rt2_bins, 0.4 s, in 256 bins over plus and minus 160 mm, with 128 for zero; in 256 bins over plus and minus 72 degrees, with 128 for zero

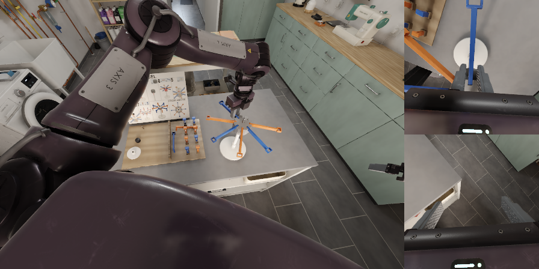R 431 -467 1223, 51 -23 -83, -12 -97 20, 110. L 574 35 1120, 0 0 -100, 79 -61 0, 19. Base. Head 22 57. Camera 121 23 1609, 50 20 -84, 37 -93 0

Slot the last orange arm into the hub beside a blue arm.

0 128 128 128 128 128 128 0 128 128 135 128 128 128 209 128 128 128 128 128
